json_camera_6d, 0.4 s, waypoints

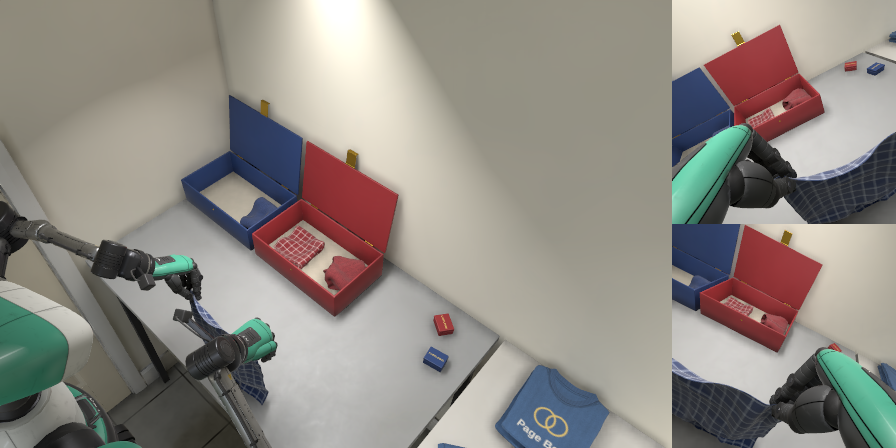R -182 259 1095, -15 52 84, 68 -56 47, 0, tips 14 41 125, 22 48 125, 4 48 126, -12 47 122, -28 49 109. L -324 164 1186, 22 76 61, -68 57 -46, 0, tips 15 -42 125, 21 -52 126, 4 -50 126, -13 -47 122, -27 -49 110. Base. Camera 1205, -1 -69 -73
{"right": {"position": [-0.182, 0.259, 1.095], "rotation": [-0.719, -0.642, 0.265, 0.677, -0.564, 0.473], "gripper": 0.000, "thumb": [0.014, 0.041, 0.125], "index": [0.022, 0.048, 0.125], "middle": [0.004, 0.048, 0.126], "ring": [-0.012, 0.047, 0.122], "little": [-0.028, 0.049, 0.109]}, "left": {"position": [-0.324, 0.164, 1.186], "rotation": [0.696, 0.316, -0.645, -0.684, 0.567, -0.460], "gripper": 0.000, "thumb": [0.015, -0.042, 0.125], "index": [0.021, -0.052, 0.126], "middle": [0.004, -0.050, 0.126], "ring": [-0.013, -0.047, 0.122], "little": [-0.027, -0.049, 0.110]}, "base": [0.000, 0.000, 0.000]}

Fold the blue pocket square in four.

{"right": {"position": [-0.160, 0.268, 1.140], "rotation": [-0.711, -0.650, 0.270, 0.678, -0.531, 0.508], "gripper": 0.000, "thumb": [0.017, 0.064, 0.115], "index": [0.020, 0.038, 0.121], "middle": [0.005, 0.041, 0.123], "ring": [-0.012, 0.048, 0.122], "little": [-0.028, 0.049, 0.109]}, "left": {"position": [-0.301, 0.173, 1.230], "rotation": [0.702, 0.310, -0.641, -0.686, 0.536, -0.493], "gripper": 0.000, "thumb": [0.017, -0.064, 0.115], "index": [0.020, -0.039, 0.121], "middle": [0.005, -0.045, 0.123], "ring": [-0.013, -0.047, 0.122], "little": [-0.027, -0.049, 0.110]}, "base": [0.000, 0.000, -0.001]}
